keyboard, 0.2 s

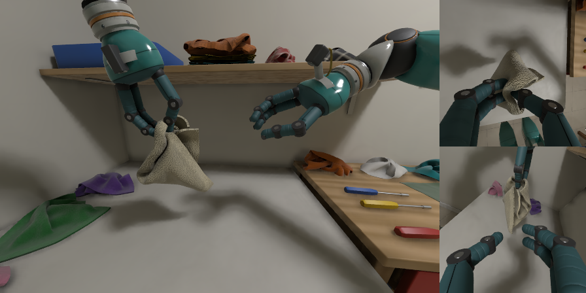R 87 47 290, -86 51 4, -18 -36 92, 29, tips 0 -24 145, 12 23 147, -12 23 147. L -103 48 279, 28 94 20, 95 -24 -18, 2, tips 0 4 143, 12 -15 145, -12 -14 145. Base. Head 3 17. Camera 1086, 0 30 96, 100 0 0

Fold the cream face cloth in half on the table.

R> a16 r6 w1 i3 q2 L> x1
